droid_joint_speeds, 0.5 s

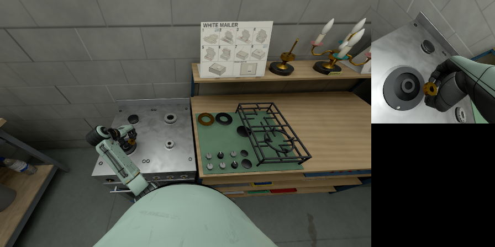R joints -46 24 100 -35 -103 34, 552 326 948, -2 -18 -98, 99 -11 0, 35, tips 19 29 148, 31 84 150, 8 82 149, -13 52 68. Torso joints 665. Base. Head -1 50. Camera 107 -1 1641, 64 -1 -77, -2 -100 0

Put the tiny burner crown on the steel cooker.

[-0.13, 0.12, -0.34, -0.04, 0.08, 0.26, 0.83, 0.000, 0.000, 0.000, 0.000, 0.000, 0.000, 0.000, 0.000, 0.000, 0.000, 0.000, 0.000, 0.000, 0.000, 0.000, 0.000, 0.00, 0.00]
